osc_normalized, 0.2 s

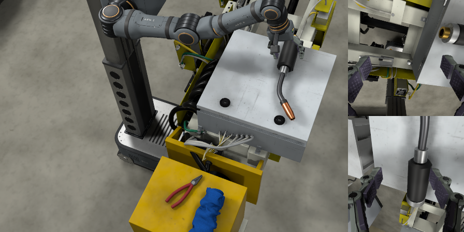R 718 -130 213, 32 6 -95, -94 -9 -32, 77. L 660 152 254, 6 -11 -99, 27 -95 12, 106. Camera 874 -1165 1454, -29 45 -85, 91 41 -9

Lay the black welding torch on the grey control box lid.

[0.001, 0.000, 0.005, 0.002, -0.004, -0.002, -0.45, 0.000, 0.000, 0.000, 0.000, 0.000, 0.000, -1.00]
